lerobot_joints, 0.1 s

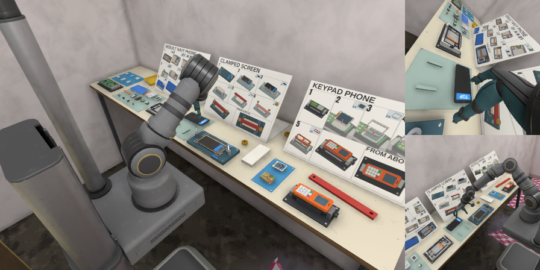R joints 16 47 53 98 -38 22 -7, 492 269 92, -2 -2 -100, 56 83 -3, 77, tips 13 -6 105, 20 82 107, 5 85 105. Torso joints 566. Base. Camera -143 -497 680, 52 62 -59, 72 -69 -9
{"j1.pos": 15.8, "j2.pos": 47.3, "j3.pos": 52.7, "j4.pos": 98.4, "j5.pos": -38.4, "j6.pos": 22.0, "j7.pos": -7.1, "grip.pos": 96, "thumb_x.pos": 12.7, "thumb_y.pos": -6.1, "thumb_z.pos": 104.5, "index_x.pos": 19.8, "index_y.pos": 81.5, "index_z.pos": 106.6, "middle_x.pos": 5.3, "middle_y.pos": 85.5, "middle_z.pos": 105.4, "t1.pos": 566.0, "forward.pos": 0.0, "left.pos": 0.0, "turn_left.pos": 0.0}

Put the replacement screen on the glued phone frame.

{"j1.pos": -12.5, "j2.pos": 37.0, "j3.pos": 24.5, "j4.pos": 96.7, "j5.pos": -44.4, "j6.pos": 16.3, "j7.pos": 33.9, "grip.pos": 96, "thumb_x.pos": 12.7, "thumb_y.pos": -6.3, "thumb_z.pos": 105.1, "index_x.pos": 20.0, "index_y.pos": 85.7, "index_z.pos": 105.4, "middle_x.pos": 5.3, "middle_y.pos": 85.3, "middle_z.pos": 105.4, "t1.pos": 566.0, "forward.pos": 0.0, "left.pos": -0.2, "turn_left.pos": 0.0}
